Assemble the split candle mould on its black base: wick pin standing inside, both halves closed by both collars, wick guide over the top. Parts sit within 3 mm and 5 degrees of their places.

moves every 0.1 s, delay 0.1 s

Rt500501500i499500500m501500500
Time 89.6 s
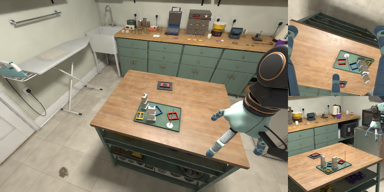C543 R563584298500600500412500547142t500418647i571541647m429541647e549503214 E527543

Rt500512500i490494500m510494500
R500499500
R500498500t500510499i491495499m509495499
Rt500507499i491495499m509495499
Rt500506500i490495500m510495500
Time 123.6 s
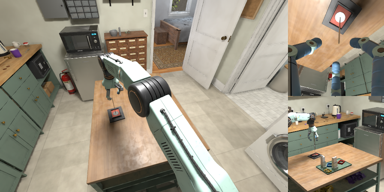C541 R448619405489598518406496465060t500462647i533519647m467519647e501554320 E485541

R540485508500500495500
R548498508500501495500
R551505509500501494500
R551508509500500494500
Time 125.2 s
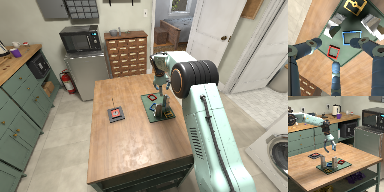C541 R533627419522596516409526468060t500462647i533519647m467519647e532543325 E485541

R524509504
R512511502501500498500
R505508501
R501502500500500499500
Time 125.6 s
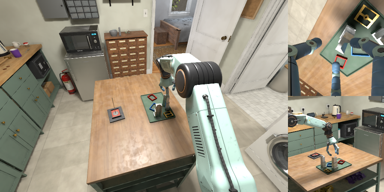C541 R542631420525595517410530468060t500462647i533519647m467519647e536544327 E485541

hold
R499500500
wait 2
R500505500
R500511500
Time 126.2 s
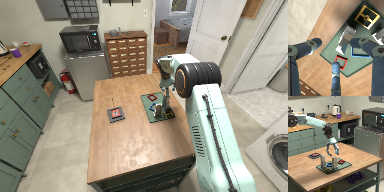C541 R543631420526595517410530468060t500462647i533519647m467519647e536545327 E485541

R500515501
R500516501
R500517500
R500517500t500505500i496497500m505497500
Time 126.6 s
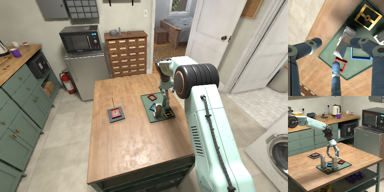C541 R543637420526595517410530468060t500462647i533519647m467519647e536547329 E485541

R500516500
R500512500t500505500i496497500m505497500
R500507500t500505500i495498500m505497500
Rt500505500i495498500m505497500
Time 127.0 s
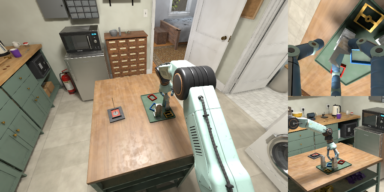C541 R543643420526595517410530468050t500466647i529516647m472516647e536550330 E485541

Rt500505500i500501500m505497500
Rt500505500m501500500
Rt500505500m501500499
Rt500505500
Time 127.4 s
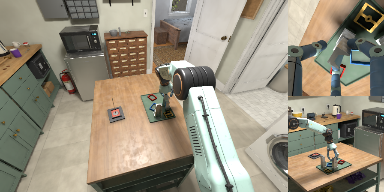C541 R543644420526595517410530468044t500473647i529516647m474515648e536550331 E485541

Rt500505500
Rt500505500
Rt500505500
Rt500505500
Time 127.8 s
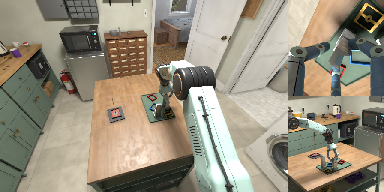C541 R543644420526595517410530468041t500479647i529517647m474515647e536550331 E485541

Rt500505500
Rt500505500
Rt500505500
Rt500505500
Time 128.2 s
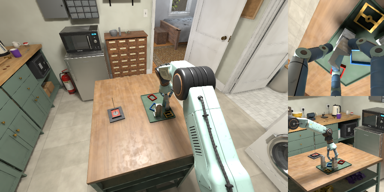C541 R543644420526595517410530468036t500485647i529517647m474515647e536550331 E485541

Rt500505500
Rt500505500
Rt500502499i496498499m504498499
Rt500506496i490494496m510494496
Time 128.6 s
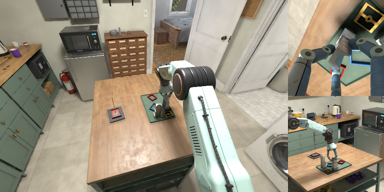C541 R543644420526595517410530468033t500491647i529517647m474515647e535550331 E485541

Rt500509494i484491494m516491494
Rt500511494i484491494m517491493
Rt500509495i484493495
Rt500506497i489496497m511495496
Rt500505497i489497497
R500495500
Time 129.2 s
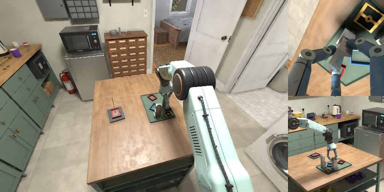C541 R543644420526595517410530468029t500492646i527514646m475514646e536550331 E485541

R500488500
R500482500t500506497i488496496m512494495
R499479500m513494495
R500484499t500507497i487495496m514494495
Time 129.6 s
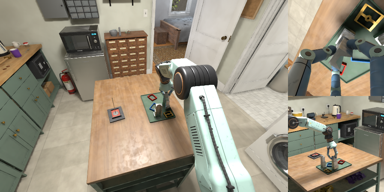C541 R543639420526595517410530468029t500492645i527515646m475514646e536548330 E485541

R500492500t500508496i485493495m516493494
R500498500i484493494m517493493
hold
hold
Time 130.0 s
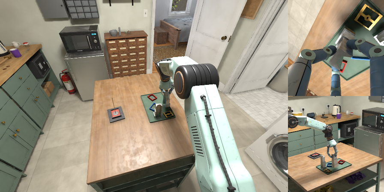C541 R543636420526595517410530468028t500493645i527515646m475514646e536547329 E485541

R492498499500496500500
R483497498500492500500
R470495497500487500500
R460494497500483500500
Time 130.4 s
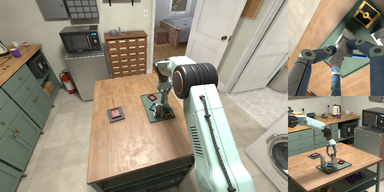C541 R537636420525595519413530460028t500493645i527515646m475514646e534546328 E485541

R452493497500480500500
R448493496499477500500
R446492496499476501500
R446492496500476501500
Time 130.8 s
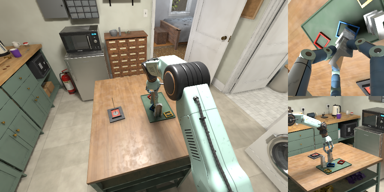C541 R516633419518595525431530435028t500493645i527515646m475514646e527544325 E485541

R447492496500477500500
R446492496500477500500
R446493497500476501500
R446493497500475501500i484494494m518494493
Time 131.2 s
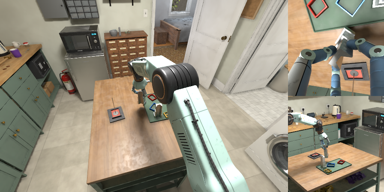C541 R492630418508595529458530415028t500493645i527515646m475514646e519544323 E485541

R447493496500476500500
R446492496500476500500
R445493497500476501500
R446493497499476501500
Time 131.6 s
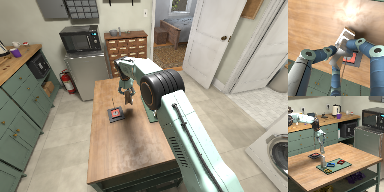C541 R468627417498595530491530405028t500493645i527515646m475514646e510549322 E485541

R450497495500477500500
R454502493500478500500
R467513490500482501500
R481522487500487501500
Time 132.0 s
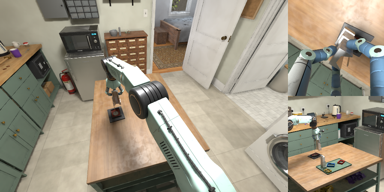C541 R447627414488596527523529407028t500493645i527515646m475514646e501561324 E485541

R494522487500493500500
R501517490500497500500
R502509495t500506497i483495494
hold
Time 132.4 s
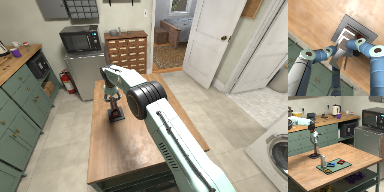C541 R444636410486596525532529410028t500493645i527515646m475514646e500560322 E485541

hold
hold
R500503500498499499500
R499506500496499498500
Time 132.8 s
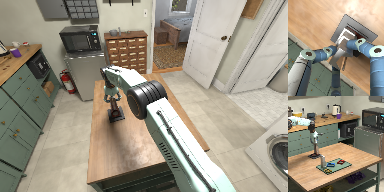C541 R444637410486596525532529410028t500493645i527516646m475514646e500559322 E485541

R499508501
R499507501
R500506500
R500505499
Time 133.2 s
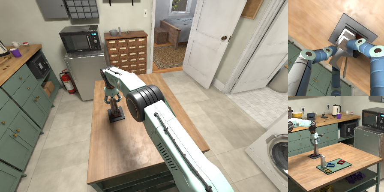C541 R444640410487597522533525409028t500493645i527516646m475514646e499565324 E485541

R500503500
R500500500
hold
hold
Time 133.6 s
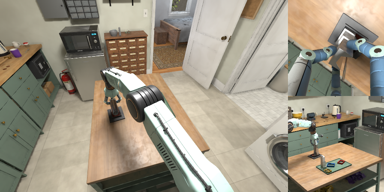C541 R444642410487597522533525409028t500493645i527516646m475514646e498565324 E485541

R500501500t500504498i487496496m514496495
Rt500501500i495498499m505499499
Rt500499500i501501500m499500500
Rt500497500i503502500m497502500
Rt500495500i504503500m496503500
Rt500474500i515509500m486509500
Rt500476501i513507500m488507500
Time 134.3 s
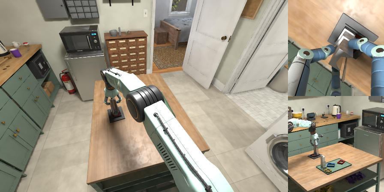C541 R444642410487597522533525409038t500488646i531518646m471516646e498565324 E485541

Rt500479500i506503500m494504500
Rt500491500i498498500m502499500
Ri494496500m505497500
Ri493496500
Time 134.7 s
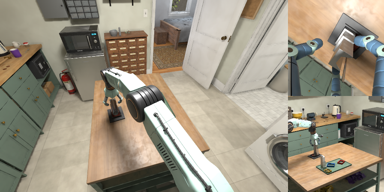C541 R444642410487597522533525409066t500463646i539522646m464521647e498565324 E485541

hold
hold
hold
R501492500
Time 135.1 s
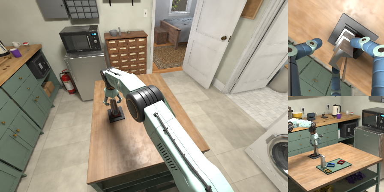C541 R444642410487597522533525409060t500463646i533519647m467519647e498565324 E485541

R502483499499500500500
R508476493498501499500
R515474486498503498500i499499500m501499500
R525481477496505497500i499500500m501500500
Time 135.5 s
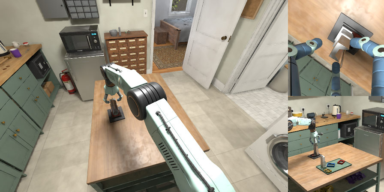C541 R446634408488597521532523408060t500463646i533519647m467519647e500561323 E485541

R535491471494506496500
R544497473493507495500
R548499479493507494500
R551500490492507494500
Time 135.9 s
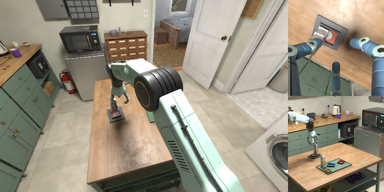C541 R462630396495599514525515404059t500462646i532519647m467519647e507544317 E485541

R552501500492507495500
R554501506492507496500
R555501508493507496500
R554500508493507496500
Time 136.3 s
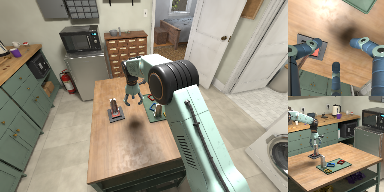C541 R486631396502600503515502401059t500462646i532519647m467519647e516540318 E485541

R553500508492507496500
R553501509492507496500
R552501509493507496500
R547500508494506496500
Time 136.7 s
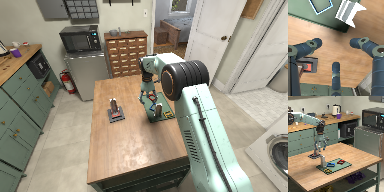C541 R509631399507599491504491400059t500462646i532519647m467519647e525542323 E485541

R539501506495505497500
R524505503496503498500
R513509502497502499500
hold
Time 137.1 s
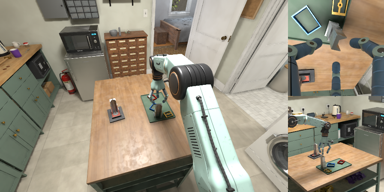C541 R523632401509598484497484401059t500462646i532519647m467519647e531547328 E485541

R501503500
hold
hold
hold
R501506500
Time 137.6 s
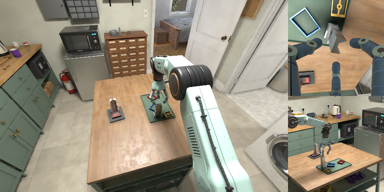C541 R524633401509598483497483401059t500462646i532519647m467519647e532548329 E485541

R501513499
R501518499500501500500
R500519499t500504500i496497500m504497500
R500518500
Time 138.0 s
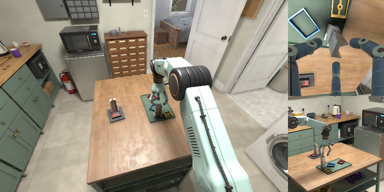C541 R524638400509598483496483401059t500462646i532519647m467519647e532549330 E485541

R500515500t500504500i496497500m504497500
R500509500t500504500i496498500m504498500
Rt500504500i496498500m504498500
Rt500504500i500501500m504498500
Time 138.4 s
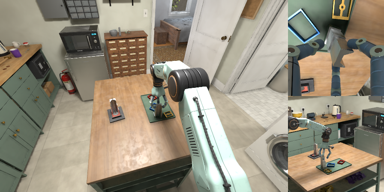C541 R524644400509598483496483402049t500467646i528516647m472516647e532552331 E485541

Rt500504501m500501500
Rt500504501i500501500m500501500
Rt500505500
Rt500506500
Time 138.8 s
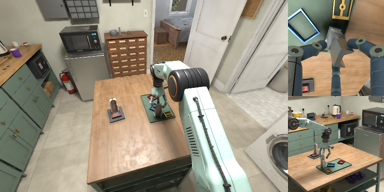C541 R524644400509598483496483401046t500473647i529516647m472516647e532552331 E485541

Rt500506500
Rt500505500
Rt500506500
Rt500506500
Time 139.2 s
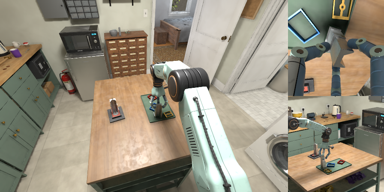C541 R524644400509598483496483401041t500480647i529516647m472516647e532552331 E485541

Rt500506500
Rt500506500
Rt500506500
Rt500506500
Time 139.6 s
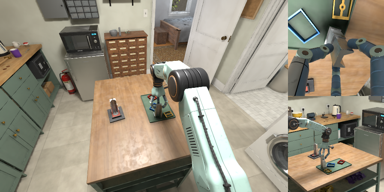C541 R524644400509598483496483401036t500487647i529516647m472516647e532552331 E485541

Rt500506500
Rt500502499i497499499m503498499
Rt500505496i490495497m510494497
Rt500509494i485491494m515491494
